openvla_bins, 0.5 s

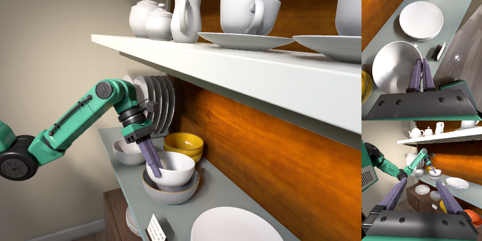R -329 115 141, 30 -24 92, 94 26 -23, 80. L -58 132 585, 44 90 -2, -48 21 -85, 4. Camera 1351, 7 -94 -34

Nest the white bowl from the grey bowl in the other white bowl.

128 128 128 128 128 128 255 128 119 124 156 136 114 0
